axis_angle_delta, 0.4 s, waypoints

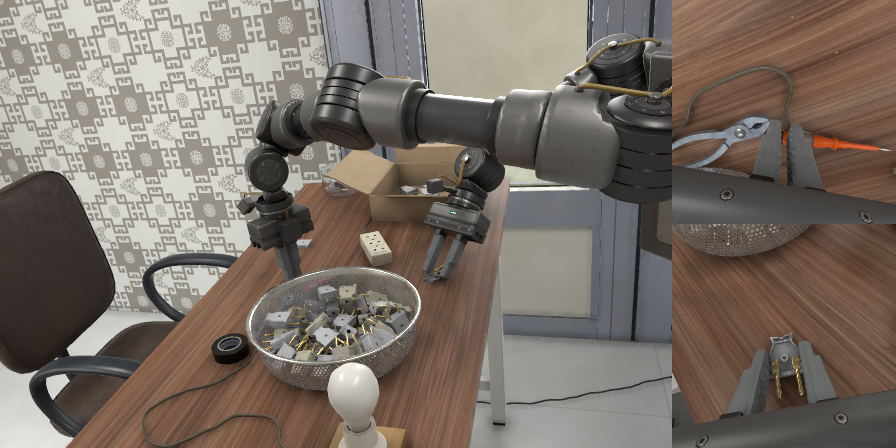R 471 280 767, -19 68 -71, 96 27 0, 30. L 605 515 791, -10 -1 -100, 17 -99 0, 8. Camera -385 848 1335, 84 -37 -40, -46 -88 -14

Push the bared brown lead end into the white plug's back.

right position: 0.0 0.0 0.0; gripper: 0.1
left position: 0.4 0.0 -1.0; rotation: -0.03 0.03 -1.00 0.5; gripper: 0.9
